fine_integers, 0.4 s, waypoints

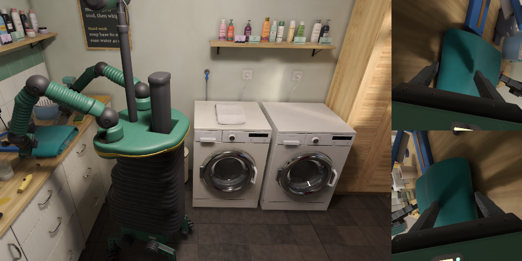R 637 -75 67, 9 71 -70, 17 -70 -69, 84. L 567 215 66, 42 -58 -70, 18 -70 69, 84. Base. Camera -608 1155 869, 20 -85 -48, -97 -24 2
63749,-7532,6684,-23490,-1555,-1958,8381,56660,21486,6616,23452,4213,4353,8400,0,0,0

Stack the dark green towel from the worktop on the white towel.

58029,-11083,21607,-23231,1048,-2956,8170,57726,16351,21626,23229,1491,3141,8179,6,-9,3
